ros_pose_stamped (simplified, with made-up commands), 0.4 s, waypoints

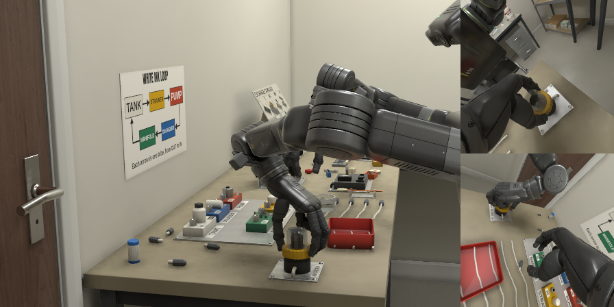R 433 -156 154, 0 1 -100, 76 65 0, 42, tips 15 18 124, 24 75 125, 6 75 125, -10 40 66, -21 39 60. L 449 84 50, 2 7 -100, 93 -37 0, 50, tips 15 -15 124, 24 -80 126, 6 -79 125, -10 -40 62, -21 -40 56. Base. Camera 427 1301 445, 12 -98 -17, -99 -12 -2
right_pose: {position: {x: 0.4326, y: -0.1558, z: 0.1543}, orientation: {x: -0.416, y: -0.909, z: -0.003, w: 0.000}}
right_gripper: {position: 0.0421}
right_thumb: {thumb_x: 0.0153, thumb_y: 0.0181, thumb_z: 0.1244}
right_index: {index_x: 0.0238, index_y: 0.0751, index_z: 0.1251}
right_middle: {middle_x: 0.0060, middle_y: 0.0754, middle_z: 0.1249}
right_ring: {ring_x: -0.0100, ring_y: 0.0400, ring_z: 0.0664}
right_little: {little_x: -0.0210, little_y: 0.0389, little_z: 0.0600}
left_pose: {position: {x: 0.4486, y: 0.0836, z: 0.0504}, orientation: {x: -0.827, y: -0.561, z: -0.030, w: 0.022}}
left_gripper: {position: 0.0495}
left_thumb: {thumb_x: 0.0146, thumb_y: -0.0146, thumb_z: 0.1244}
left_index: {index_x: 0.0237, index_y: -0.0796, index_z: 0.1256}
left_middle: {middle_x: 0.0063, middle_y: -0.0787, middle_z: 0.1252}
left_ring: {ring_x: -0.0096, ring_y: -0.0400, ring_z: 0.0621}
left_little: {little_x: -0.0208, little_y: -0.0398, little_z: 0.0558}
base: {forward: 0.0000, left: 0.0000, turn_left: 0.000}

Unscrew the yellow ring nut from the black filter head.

right_pose: {position: {x: 0.4325, y: -0.1556, z: 0.1544}, orientation: {x: -0.416, y: -0.909, z: -0.002, w: 0.000}}
right_gripper: {position: 0.0414}
right_thumb: {thumb_x: 0.0153, thumb_y: 0.0183, thumb_z: 0.1244}
right_index: {index_x: 0.0238, index_y: 0.0746, index_z: 0.1256}
right_middle: {middle_x: 0.0060, middle_y: 0.0753, middle_z: 0.1254}
right_ring: {ring_x: -0.0101, ring_y: 0.0401, ring_z: 0.0665}
right_little: {little_x: -0.0215, little_y: 0.0389, little_z: 0.0602}
left_pose: {position: {x: 0.4489, y: 0.0845, z: 0.0504}, orientation: {x: -0.604, y: -0.796, z: -0.021, w: 0.028}}
left_gripper: {position: 0.0349}
left_thumb: {thumb_x: 0.0189, thumb_y: -0.0524, thumb_z: 0.1133}
left_index: {index_x: 0.0217, index_y: -0.0588, index_z: 0.1216}
left_middle: {middle_x: 0.0060, middle_y: -0.0588, middle_z: 0.1193}
left_ring: {ring_x: -0.0095, ring_y: -0.0409, ring_z: 0.0574}
left_little: {little_x: -0.0211, little_y: -0.0406, little_z: 0.0527}
base: {forward: -0.0002, left: 0.0002, turn_left: 0.000}
